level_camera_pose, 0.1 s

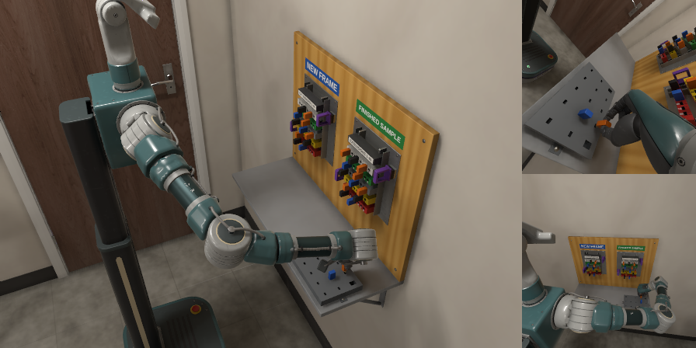R 204 1012 875, 23 97 10, -40 0 92, 0, tips 15 35 124, 17 55 126, 6 45 62, -10 42 56, -22 41 51. Base. Camera 1974, -2 62 79, 100 3 0
R551753469523597510460500592000t500500500i500500500m500500500r500500500l500500500 B500500500

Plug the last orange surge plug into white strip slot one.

R549748473525596511460500592000t503517494i502483493l501499501
